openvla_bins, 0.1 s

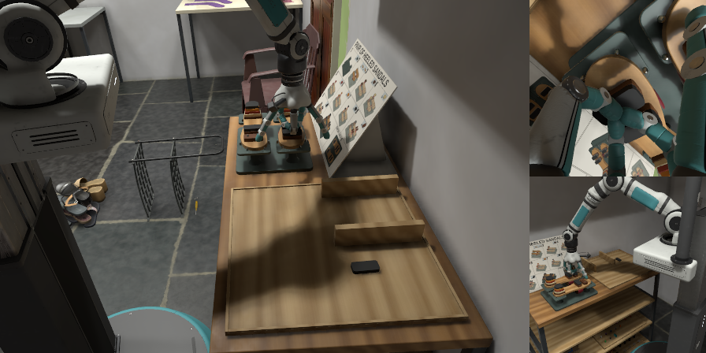R 80 -128 1155, 4 82 56, -2 -56 83, 0, tips 0 -6 127, 97 -32 141, 6 6 128, -6 6 128, -94 -31 143. Base. Camera 1442, -4 -83 -56

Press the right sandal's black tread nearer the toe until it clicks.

128 129 118 128 128 128 0 128 128 128 128 128 128 128 128 128 128 128 128 128 128 128 128 128 128
